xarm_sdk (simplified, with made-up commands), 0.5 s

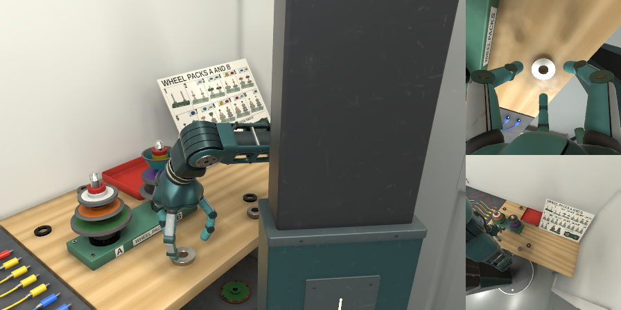R 46 258 50, 1 0 -100, -71 -70 -1, 77, tips 0 -47 153, 40 23 152, -40 23 152. Base. Camera -628 197 541, 91 -6 -41, -7 -100 -1
arm.set_servo_cartesian([46.0, 257.5, 50.1, -179.7, -0.2, -45.2])
arm.set_gripper_position(440)
arm.move_thumb(0.0, -46.7, 152.5)
arm.move_index(40.3, 23.2, 152.4)
arm.move_middle(-40.3, 23.3, 152.3)
base.move(0.0, 0.0, 0.0)

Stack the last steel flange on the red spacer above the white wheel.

arm.set_servo_cartesian([45.4, 257.4, 37.5, -179.8, -0.1, -45.3])
arm.set_gripper_position(388)
arm.move_thumb(0.0, -41.7, 152.5)
arm.move_index(36.3, 21.2, 152.4)
arm.move_middle(-36.3, 21.3, 152.3)
base.move(0.2, 0.0, 0.0)
